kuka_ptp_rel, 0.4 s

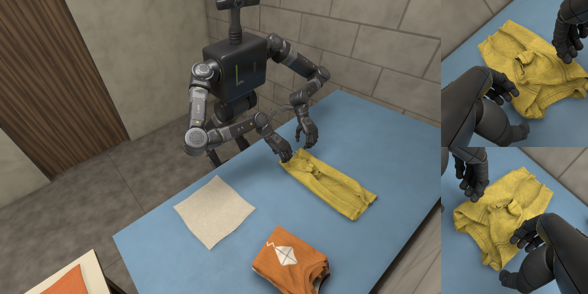R joints 62 42 -90 126 23 -70 83, 386 -67 867, 1 14 -99, 98 21 4, 45, tips 15 17 124, 21 76 125, 4 77 125, -12 77 122, -28 79 109. L joints 45 39 -70 123 22 -75 68, 401 63 868, 1 -14 -99, -98 21 -4, 45, tips 15 -17 124, 21 -77 126, 4 -77 125, -13 -77 121, -28 -79 109. Torso joints 325. Base. Camera 892 -731 1712, -61 39 -69, 61 79 -9

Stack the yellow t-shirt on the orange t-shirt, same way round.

R: PTP_REL {A1 -0.70, A2 0.04, A3 -0.28, A4 -0.55, A5 -0.88, A6 0.66, A7 0.05}
L: PTP_REL {A1 -0.59, A2 -0.04, A3 -0.22, A4 -0.65, A5 -0.68, A6 0.81, A7 -0.06}
L: GRIP(44.9)
